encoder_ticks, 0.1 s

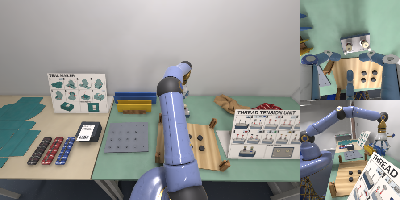R joints 7 57 -41 63 35 71 104, 589 -270 152, -1 -1 -100, -86 -52 1, 49, tips 0 -33 134, 28 16 134, -28 16 134. Torso joints 580. Base. Camera 19 125 788, 69 -22 -69, -31 -95 0
2127,2698,1582,2767,2445,2858,3232,49,0,-33,134,28,16,134,-28,16,134,580,0,0,2048

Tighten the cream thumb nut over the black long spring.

2089,2622,1563,2856,2421,2855,3218,50,0,-33,134,28,17,134,-29,17,134,580,0,0,2048
